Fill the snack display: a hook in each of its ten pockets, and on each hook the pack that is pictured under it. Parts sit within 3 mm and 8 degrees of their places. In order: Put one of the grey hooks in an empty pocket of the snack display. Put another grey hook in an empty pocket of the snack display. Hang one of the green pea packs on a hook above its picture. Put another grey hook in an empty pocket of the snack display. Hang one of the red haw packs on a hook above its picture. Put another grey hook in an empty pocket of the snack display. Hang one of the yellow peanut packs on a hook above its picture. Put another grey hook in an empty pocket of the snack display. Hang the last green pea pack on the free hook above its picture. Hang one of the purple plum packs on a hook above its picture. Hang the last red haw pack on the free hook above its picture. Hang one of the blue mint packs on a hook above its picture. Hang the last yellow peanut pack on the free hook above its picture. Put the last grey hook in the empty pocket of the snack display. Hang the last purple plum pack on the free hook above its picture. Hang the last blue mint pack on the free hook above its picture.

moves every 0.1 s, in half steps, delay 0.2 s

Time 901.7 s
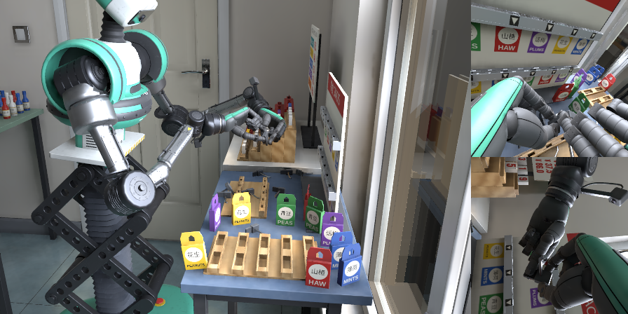C519 R521593571588544483539455581006t515532624i516562625m506544568r491540560l479540554e436604486 L526598577472555421405495530000t515464624i517448626m506455562r490457556l478458551e442602650

Lt501497499i501502499
Rm500500497l500501498 Lt500501500i500499500
Rm500500497r499501498 Lt500501500
Lt500501500i499496501
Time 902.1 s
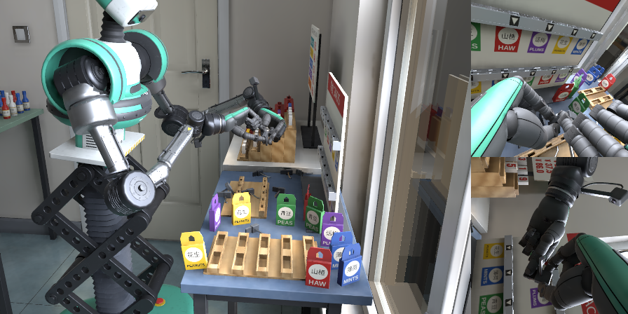C519 R521593571588544483539455581006t515532624i516562625m506544565r491541558l479541552e436604486 L526598577472555421405495530000t514465624i517449625m506455562r490457556l478458551e442602650

Lt500501499i499496500
Rm500501499r500502499l500501499 Lt501505500i499490500m500501502r500501501l500501501
Lt501507500i499487499m500501506r500501502l500500503
Lt501505500i499488498m500501504r500502506l500501504
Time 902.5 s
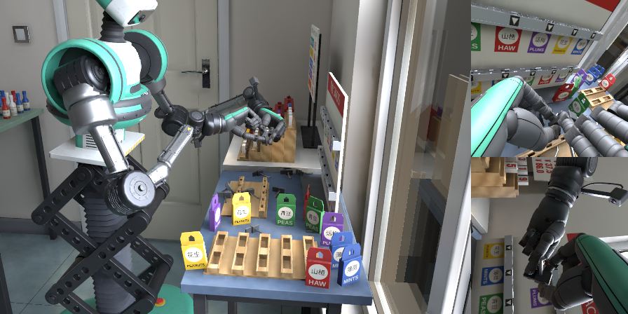C519 R521593571588544483539455581006t515532624i516562625m506545563r490542556l478542551e436604486 L526598577472555421405495530005t515469624i516444626m506456564r490458556l478458552e442602650

Lt500501500i499494500m500501507r500501504l501502506
L500498502t500497500i499499501m500500505
L505486519m500500505r500502503l500500502
R500496500 L513474538r500502503l500500502
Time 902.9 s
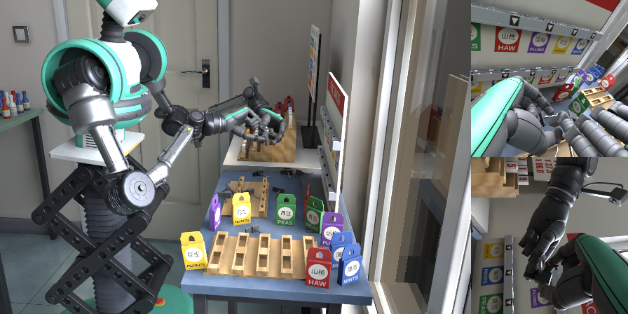C519 R521593571588544483539455581006t515532624i516562625m506545562r490543556l478542551e436604486 L526598578472555421405495530010t515471624i515435626m506457571r490459561l478460558e442602650

R503480503 L518466547m500500502r500501503
R510460508498498500500 L515468546
R527436518496496501500e554476520 L510478531r500499501
R544420528494494501500e578464530 Lr500499501
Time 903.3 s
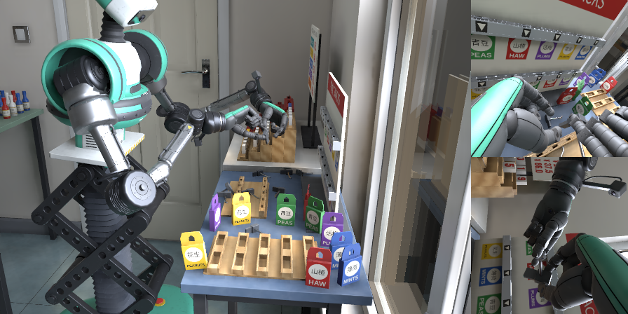C519 R522590572588544483538455581006t515532624i516562625m506545562r490543556l478542551e438603487 L529593585472555421405495530009t515470624i515436626m506457573r490461564l478460559e445599653

R563414540491492504500e595448543 Lm500500501r500499501l501501500
R577416547485488508500
R587418551480482509500 Lr500500501
R591426550474478513500
